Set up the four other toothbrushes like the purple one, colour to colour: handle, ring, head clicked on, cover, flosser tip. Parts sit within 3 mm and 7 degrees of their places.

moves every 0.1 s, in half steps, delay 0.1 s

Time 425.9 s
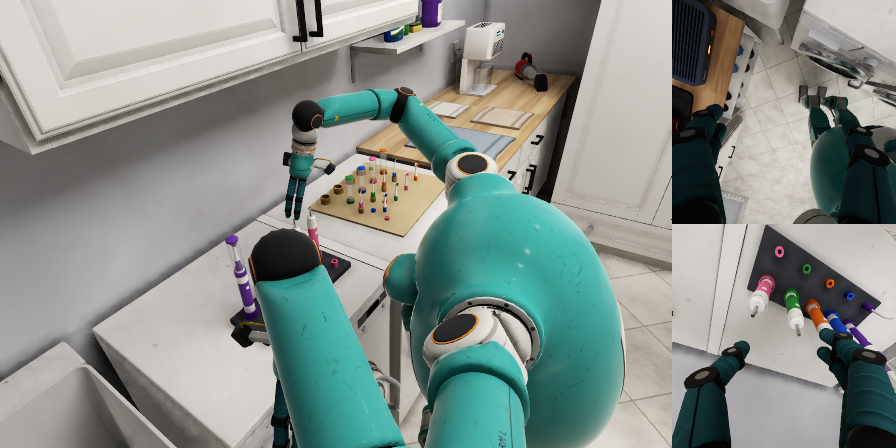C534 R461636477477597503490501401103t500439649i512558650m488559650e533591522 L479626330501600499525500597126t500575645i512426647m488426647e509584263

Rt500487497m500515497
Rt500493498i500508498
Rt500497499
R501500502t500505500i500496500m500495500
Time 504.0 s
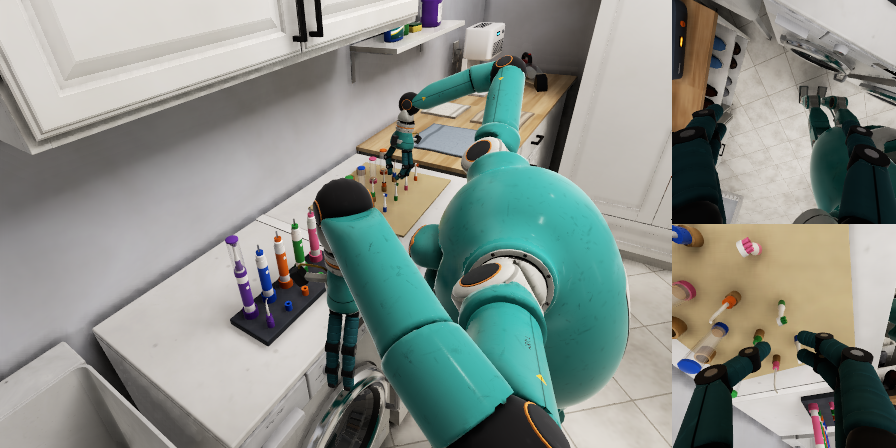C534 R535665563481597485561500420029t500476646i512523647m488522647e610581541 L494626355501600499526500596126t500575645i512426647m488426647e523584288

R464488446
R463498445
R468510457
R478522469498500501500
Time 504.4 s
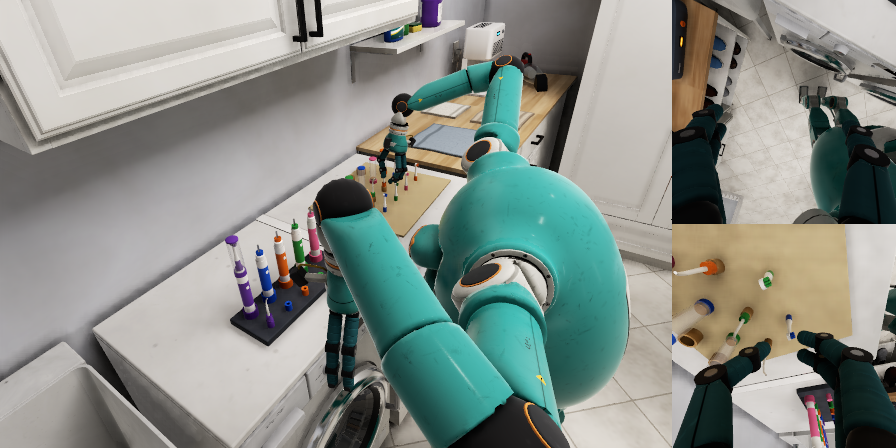C534 R528663552481597486561500420029t500476646i512523647m488522647e608581542 L494626355501600499526501596126t500575645i512426647m488426647e523584288

R486528483
R494530492
R499522498
R500510500
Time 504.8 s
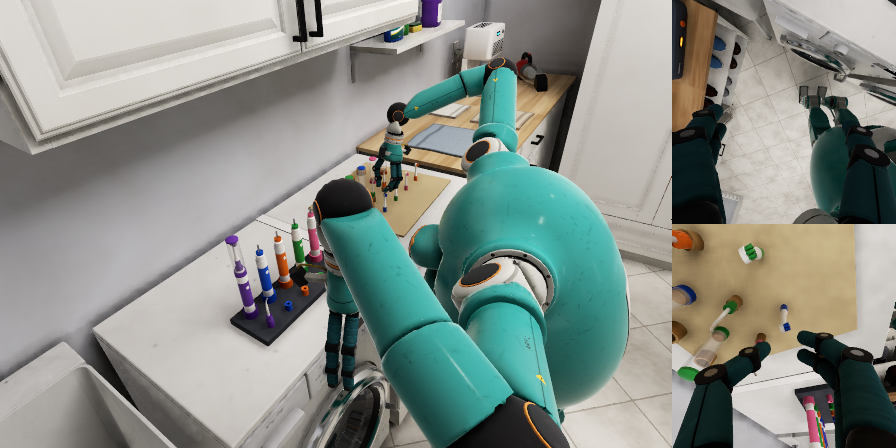C534 R524668547480597485561500420029t500476646i512523647m488522647e605583544 L494626355501600499526500596126t500575645i512426647m488426647e523584288

hold
R500502500
hold
hold
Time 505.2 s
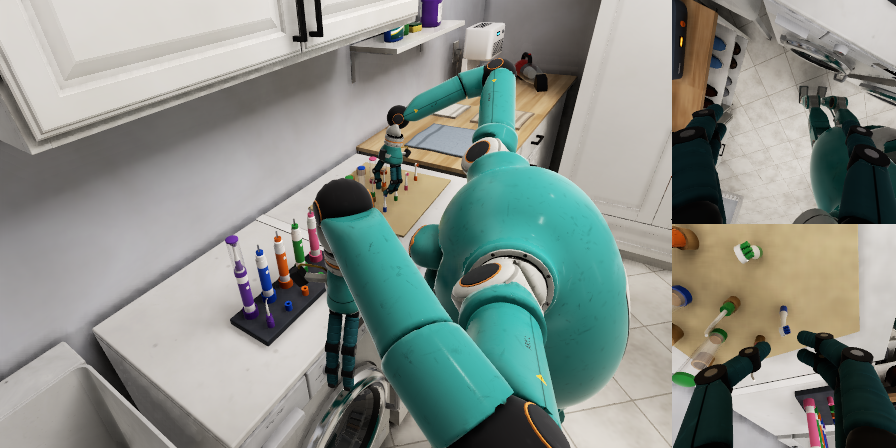C534 R524670547480597485561500420029t500476646i512523647m488522647e604583544 L494626355501600499526500596126t500575645i512426647m488426647e523584288

hold
R501508502
R500520503
R500540503
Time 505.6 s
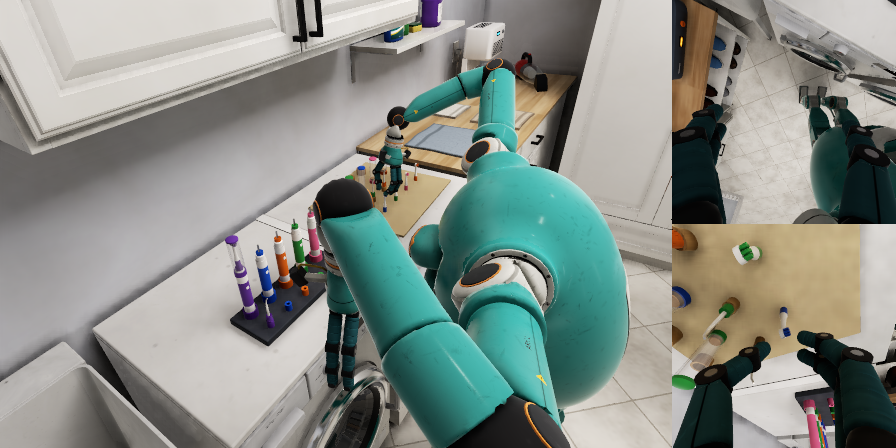C534 R524671548480597485561500420029t500476646i512523647m488522647e604583544 L494626355501600499526500596126t500575645i512426647m488426647e523584288

R500554503
R500552500
R500542500
R500528500
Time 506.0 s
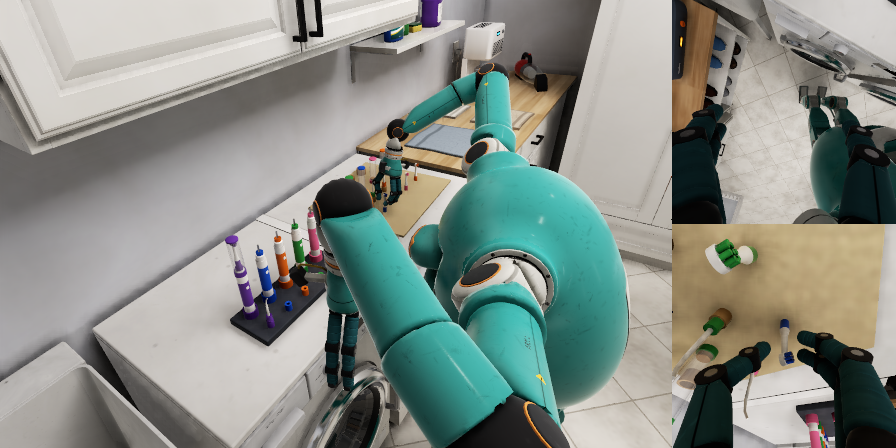C534 R524683548480597485560500420029t500476646i512523647m488522647e600587547 L494626355501600499526500596126t500575645i512426647m488426647e523584288

R500516500
R500510500
R500506500
hold
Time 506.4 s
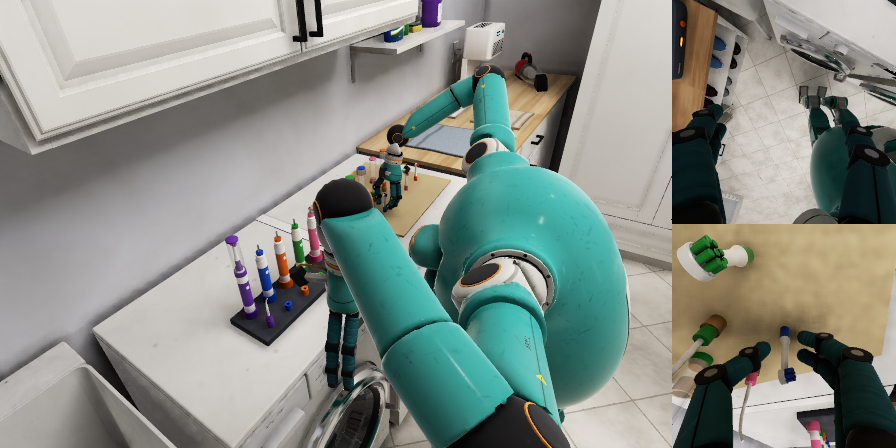C534 R524685548480597485560500420029t500476646i512523647m488522647e599588548 L494626355501600499526500596126t500575645i512426647m488426647e523584288

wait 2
R499500498t500506500i500495500m500494500
hold
R497500500t500506500i500495500m500494500
Rt500506500i500495500m500494500
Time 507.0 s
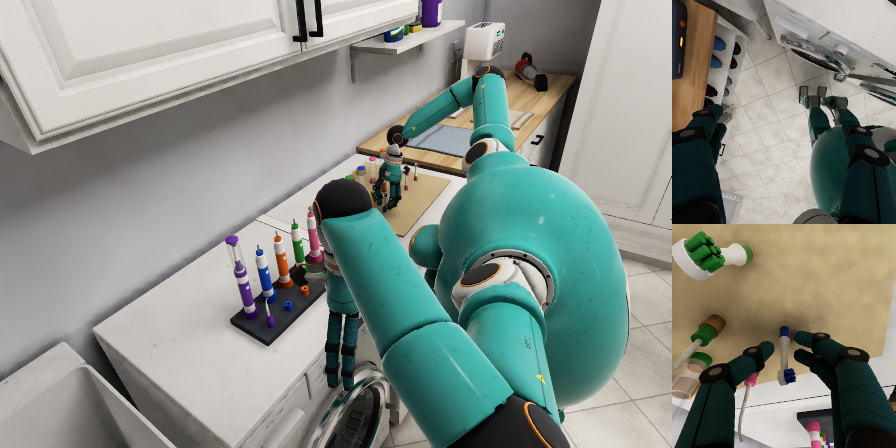C534 R524685548480597485560500420019t500482646i512518647m488517647e599588548 L494626355501600499526500596126t500575645i512426647m488426647e523584288

Rt500506500i500495500m500494500
Rt500506500i500495500m500494500
Rt500506500i500495500m500494500
Rt500506500i500495500m500494500
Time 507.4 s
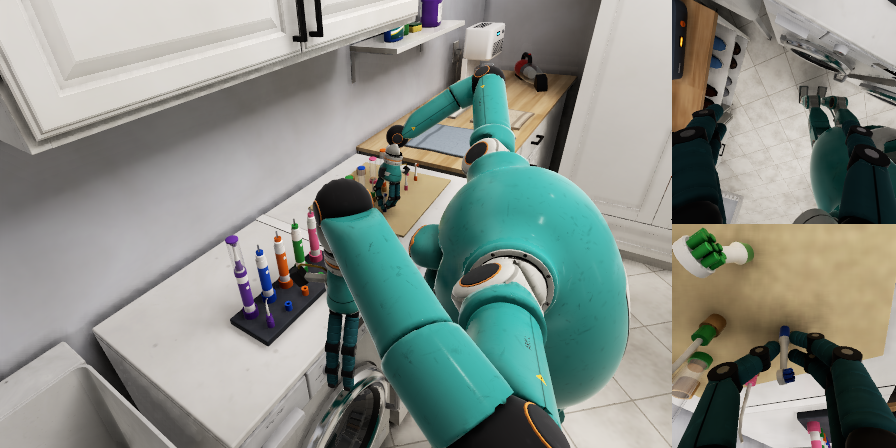C534 R524685548480597485560500420007t500488646i512514647m488511647e599588548 L494626355501600499526500596126t500575645i512426647m488426647e523584288

Rt500501500i500499500m500494500
Rt500505497i500496498m500497498
Rt500509495i500492496m500495496
Rt500513493i500488495m500493495
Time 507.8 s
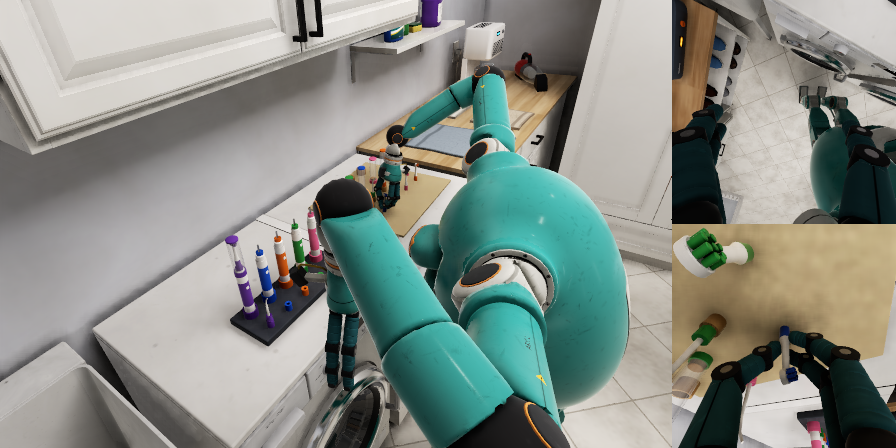C534 R524685548480597485560500420001t500491645i512513647m488505646e599588548 L494626355501600499526500596126t500575645i512426647m488426647e523584288

Rt500511495m500495497
hold
Rt500509496i500487495
hold
R500496500
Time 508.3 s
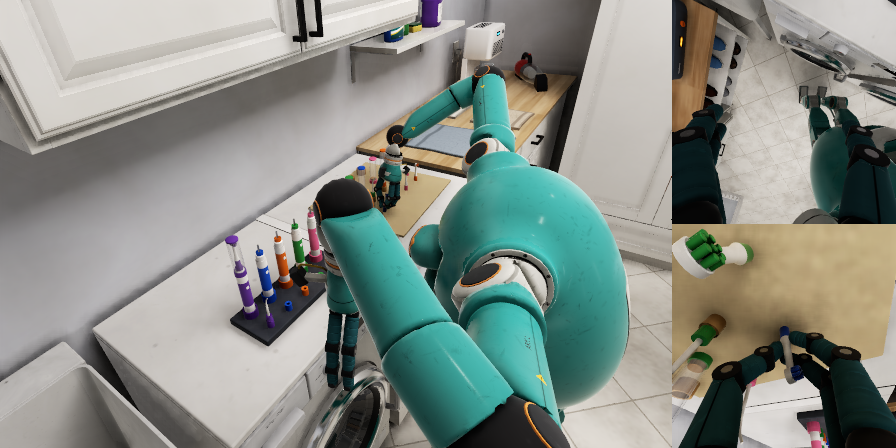C534 R524685548480597485560500420000t500493644i512513647m488502644e599588548 L494626355501600499526500596126t500575645i512426647m488426647e523584288

R500490500
R500482500
R500480500
R499482498
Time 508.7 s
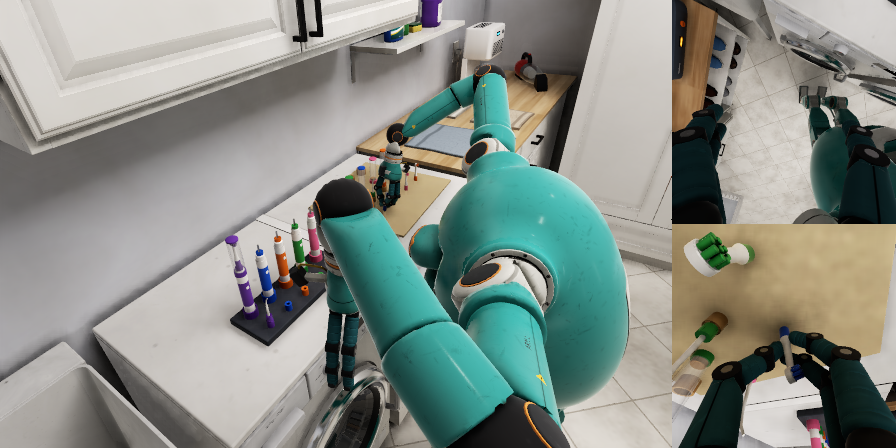C534 R524683548480597485560500420000t500493644i512513647m488502644e600587547 L494626355501600499526500596126t500575645i512426647m488426647e523584288

R499488498
R500494500
R501496502
R500496500
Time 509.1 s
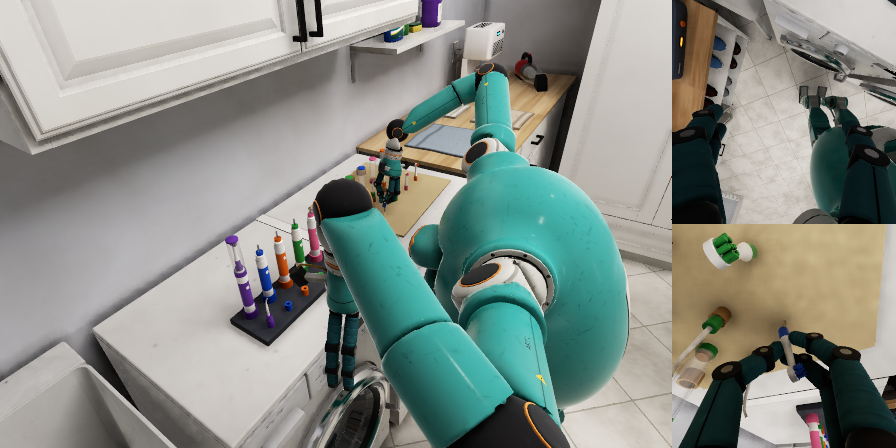C534 R524680547480597485561500420000t500493644i512513647m488502644e601586547 L494626355501600499526500596126t500575645i512426647m488426647e523584288

hold
R500500500
hold
hold
R499488498
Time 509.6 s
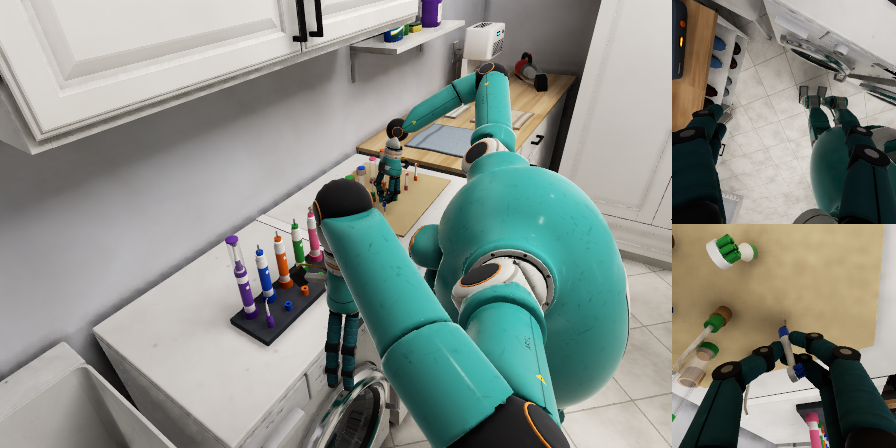C534 R524680547480597485561500420000t500493644i512513647m488502644e601586547 L494626355501600499526500596126t500575645i512426647m488426647e523584288

R496474495
R488458482
R477448465499500498500e503504500
R460446445
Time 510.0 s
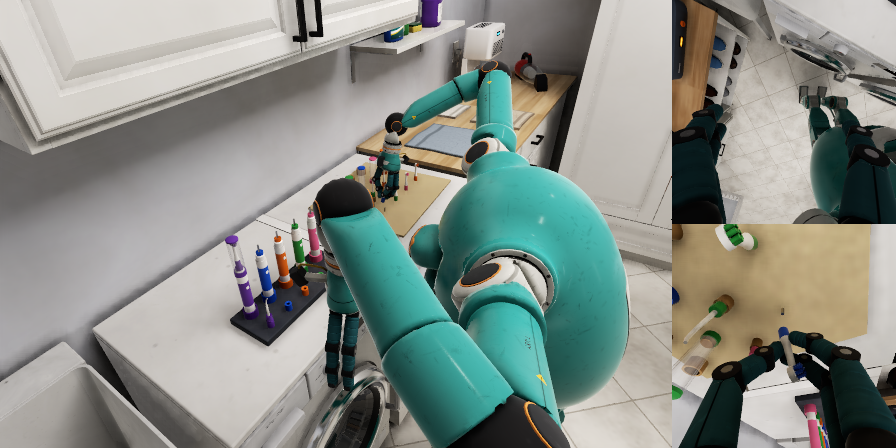C534 R521671544481597485560500420000t500493644i512513647m488502644e602585546 L494626355501600499526500596126t500575645i512426647m488426647e523584288

R446450430499502498500
R442454426497504497500
R440456423496504495500t500508496i500486494
R440458423495504497500
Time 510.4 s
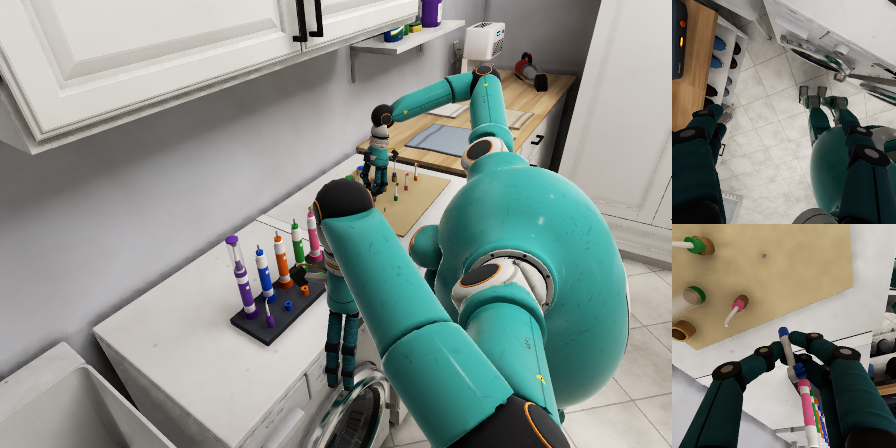C534 R509660528482597485559498419000t500493644i512513647m488502644e592590550 L494626355501600499526501596126t500575645i512426647m488426647e523584289

R440458425496506498500
R440458425496506495500
R441458424496506495500e407518503
R441456424496506495500
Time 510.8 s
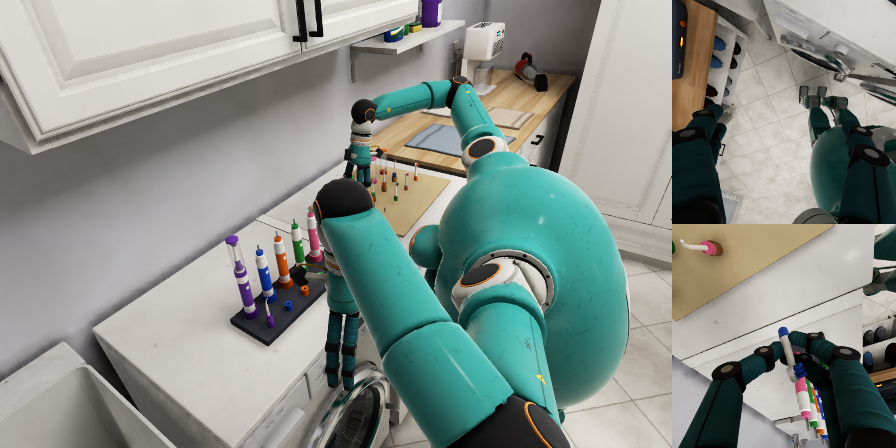C534 R497652513484597484556495417000t500493644i512513647m488502644e579595552 L494626355501600499526501596126t500575645i512426647m488426647e523584289

R443454423496506495500
R444458422496506495500
R444454422497506497500
R446454420496506495500
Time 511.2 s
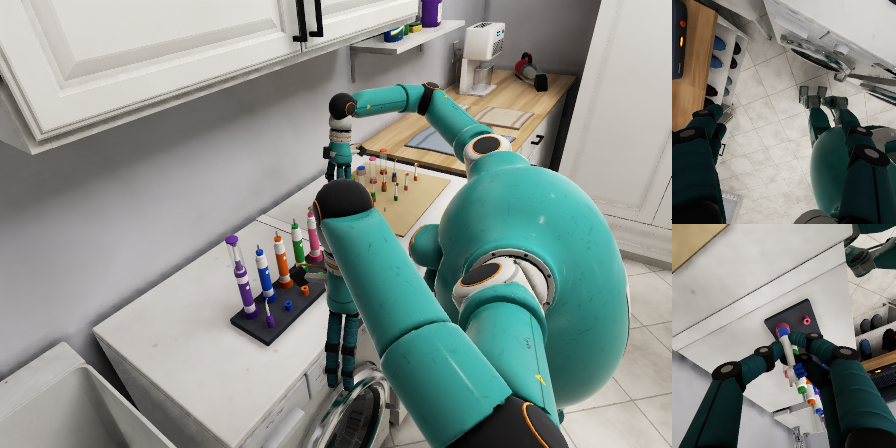C534 R483641494487598483551492414000t500493644i512513647m488502644e551597547 L494626355501600499526501596126t500575645i512426647m488426647e522584288

R449456421495506497500
R446460420496506498500
R444464422497506497500
R439468421497504497500
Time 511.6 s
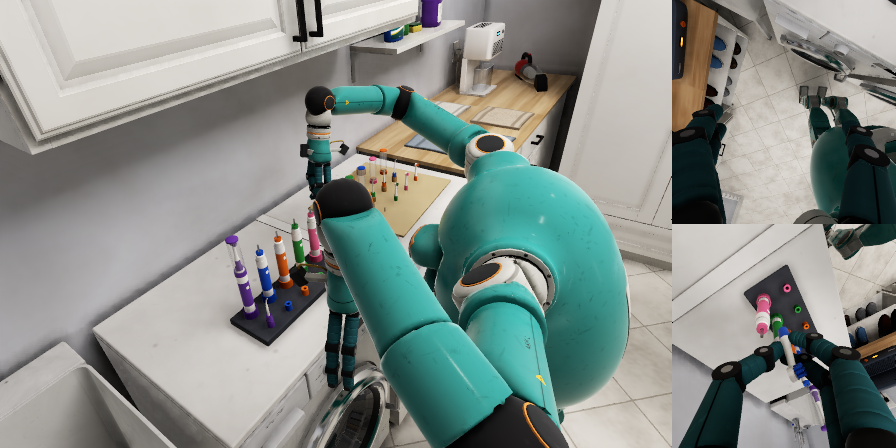C534 R471631476489598482546489412000t500493644i512513647m488502644e532595536 L494626355501600499526501596126t500575645i512426647m488426647e522584288

R434474425e428480430
R428480424498502501500
R425488430498502501500
R422496432t500507497
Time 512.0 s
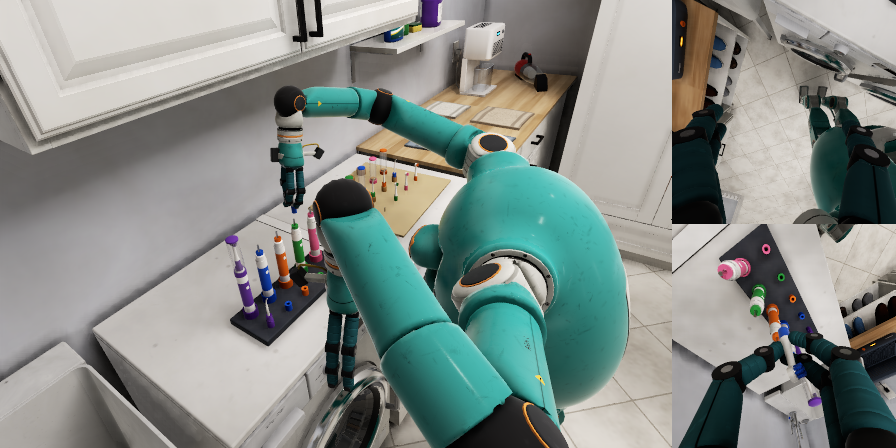C534 R456627459490598481545487411000t500493644i512513647m488502644e516591519 L494626355501600499526501596126t500575645i512426647m488426647e522584288

R423506436
R429514447
R442524460
R463530476
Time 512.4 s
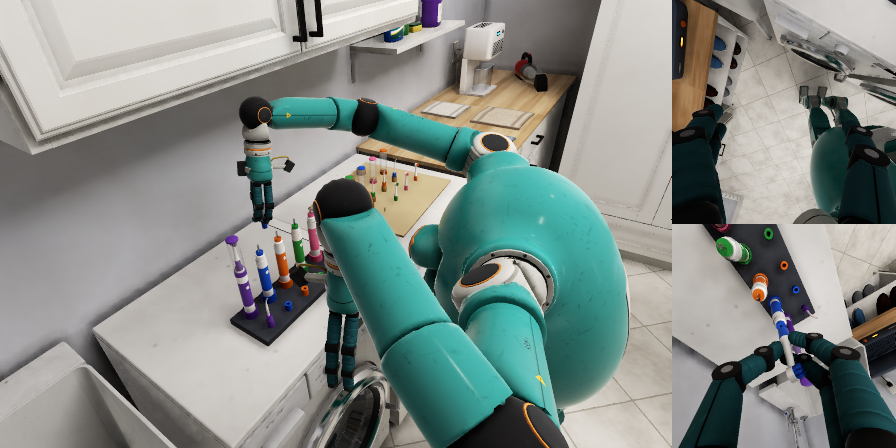C534 R441630447490598481545487411000t500493645i512513647m488502643e506592501 L494626355501600499526501596126t500575645i512426647m488426647e522584288

R483530488
R493522498
R497514500
R500508500
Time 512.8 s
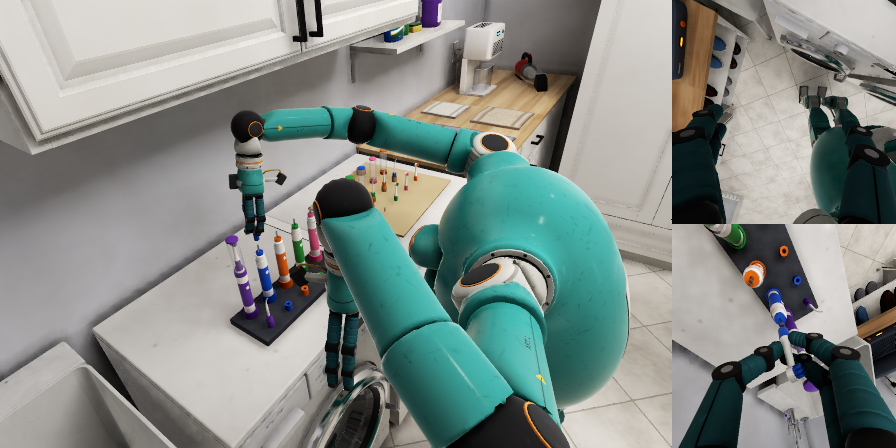C534 R438634446490598481545487411000t500493645i512513647m488502643e505594499 L494626355501600499526501596126t500575645i512426647m488426647e523584289

hold
R500502500i500485493
hold
hold
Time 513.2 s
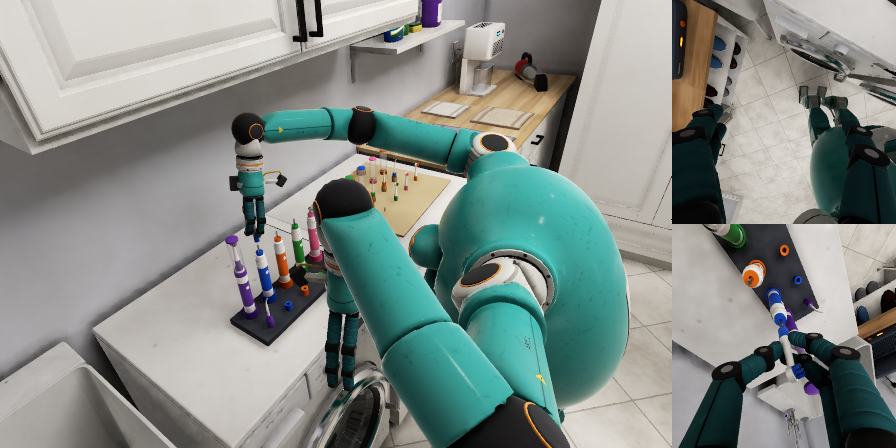C534 R438635445489598481545487412000t500492645i512512646m488502643e505595499 L494626355501600499526500596126t500575645i512426647m488426647e523584288

R500506500502502499500t500506498i500487495m500498500
R500510500t500503499i500491496m500501501
R500514500t500502499i500493497m500502501
R502514499
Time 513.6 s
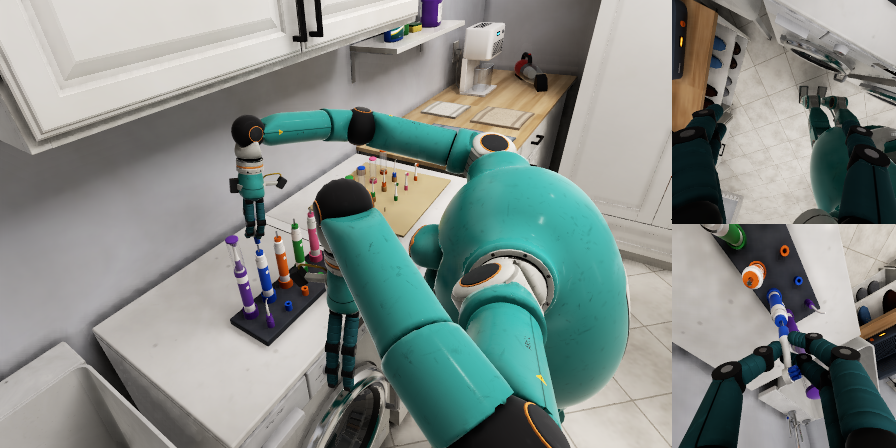C534 R438637445490598482544488411000t500491645i512512646m488502644e505595499 L494626355501600499526500596126t500575645i512426647m488426647e523584288

R500514500
R500512500t500504499
R499516498t500505498i500493497m500499500
R499512498
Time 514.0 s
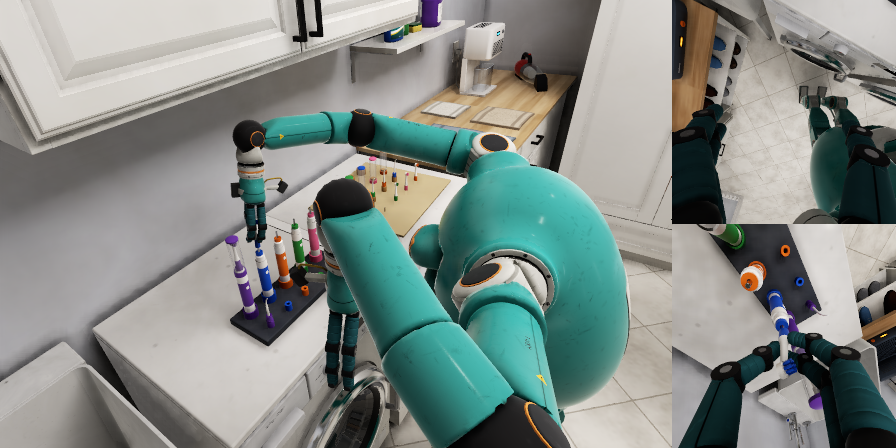C534 R438639445490598481544488411000t500491645i512512646m488504645e505597500 L494626355501600499526500596126t500575645i512426647m488426647e523584288

R500512500t500506497i500491497m500498499
Rt500507498i500490497m500498499
Rt500508497i500489496m500497498
Rt500509496i500488495m500496498
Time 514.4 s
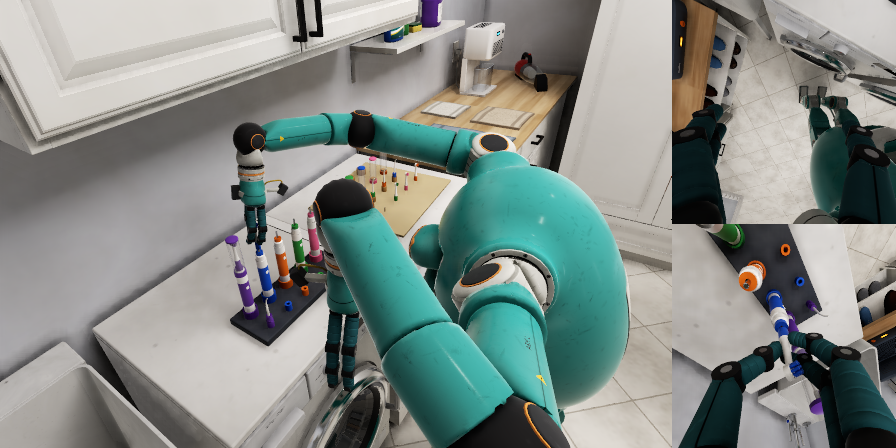C534 R438640445490598481544488411000t500492645i512512646m488503644e504598500 L494626355501600499526500596126t500575645i512426647m488426647e522584288

Ri500487495
R500508500
R500514500
R501520502
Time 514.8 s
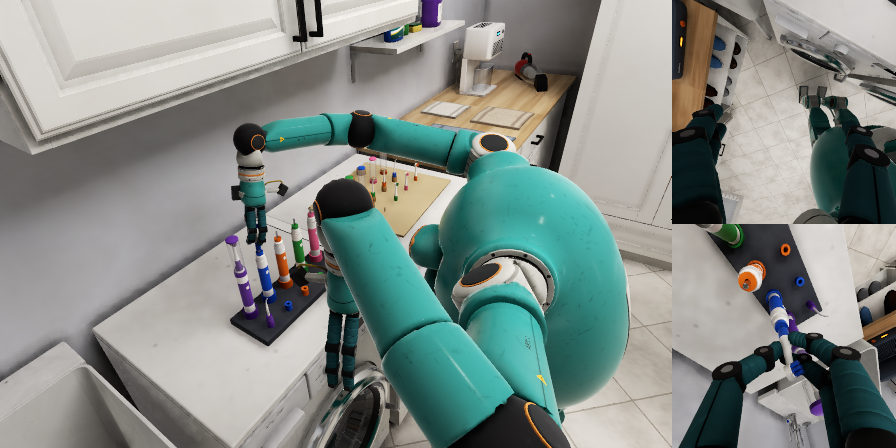C534 R438641445489598481544488411000t500493645i512512646m488502644e504598500 L494626355501600499526500596126t500575645i512426647m488426647e523584288

R500522503
R498526501
R498526501
R500520503
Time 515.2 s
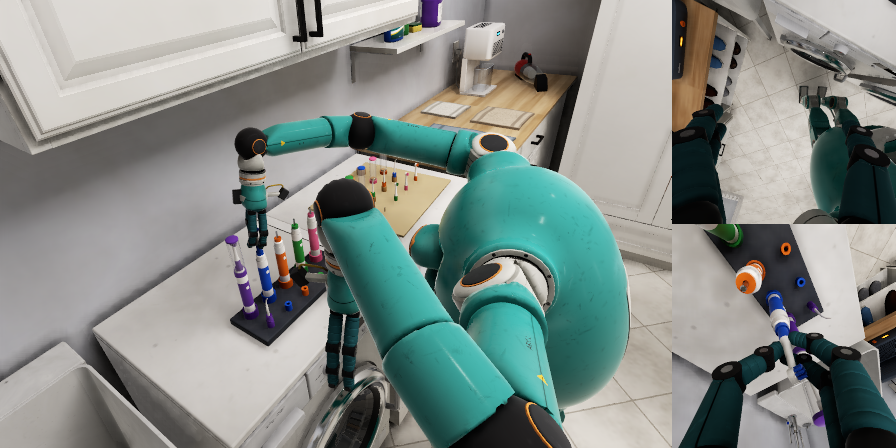C534 R438643445489598481544487411000t500493644i512513646m488502644e504599501 L494626355501600499526500596126t500575645i512426647m488426647e523584288

hold
R500512503
R498506501t500510496i500489497
R498500501
